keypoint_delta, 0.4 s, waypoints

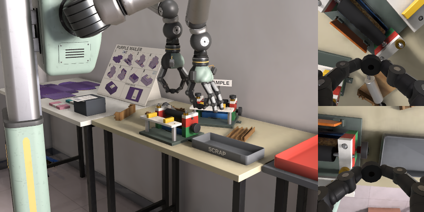R 147 343 1360, 0 100 0, 79 0 -62, 19, tips 0 -19 143, 23 78 144, 0 18 145, -23 78 145. L 51 310 1490, 0 100 -1, -99 0 16, 21, tips 0 21 144, 23 -77 145, 0 -19 147, -23 -77 145. Base. Camera 485, 0 25 97, 100 1 0

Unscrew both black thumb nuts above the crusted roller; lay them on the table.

R581522475512499494487499508t500529485i500500500m500457473r500501500 L583528502518500508482499496t500482493i500500500m500529486r500500500 B499500500
